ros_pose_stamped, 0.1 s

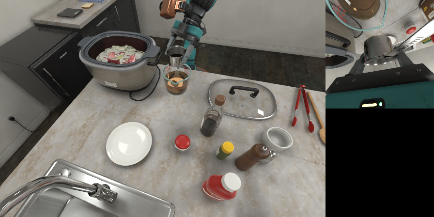R 569 32 242, 61 -28 -75, 42 91 0, 78. Camera 1069 170 611, -53 -23 -82, -32 94 -6
pose: {position: {x: 0.5687, y: 0.0316, z: 0.2425}, orientation: {x: 0.201, y: 0.913, z: -0.075, w: 0.348}}
gripper: {position: 0.0780}

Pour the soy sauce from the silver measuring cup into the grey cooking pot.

pose: {position: {x: 0.5568, y: -0.0306, z: 0.2625}, orientation: {x: 0.145, y: 0.922, z: -0.054, w: 0.356}}
gripper: {position: 0.0702}
